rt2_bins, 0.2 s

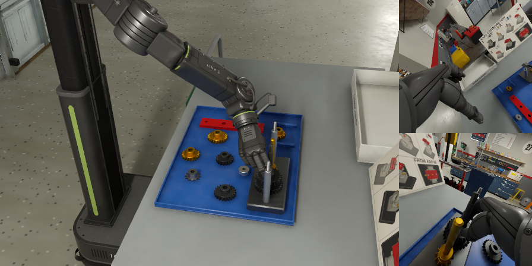R 594 -440 79, 41 -10 -90, 11 -98 16, 14, tips 11 28 103, 20 52 105, 6 56 106, -8 36 47, -18 35 43. L 500 -101 486, 0 0 -100, -100 0 0, 81, tips 13 10 103, 18 -89 104, 3 -90 105, -11 -90 102, -24 -88 86. Base. Camera 644 -1302 797, -20 79 -58, 98 22 -4

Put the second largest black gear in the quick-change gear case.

0 128 128 128 128 128 128 255 128 123 130 128 128 128 128 131 130 128 128 128 128 128 128 128 128 128 128 128 128 0 128 128 128 128 128 128 128 128 128 128 128 128 128 128 128 128 128 128
